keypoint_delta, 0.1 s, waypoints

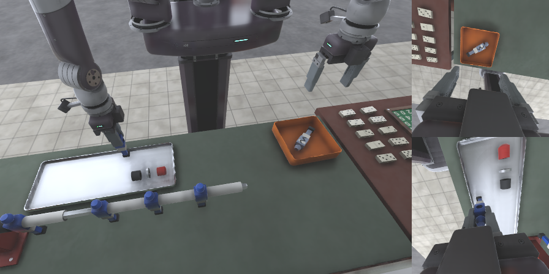R -277 477 381, 0 100 -1, 18 -1 -98, 24. L 320 336 451, 0 100 0, -99 0 -16, 94. Base. Camera 1390, -1 78 63, 100 2 0

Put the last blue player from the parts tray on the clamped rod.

R565455486501499494499500505 L501500501494500499503500500 B500500500
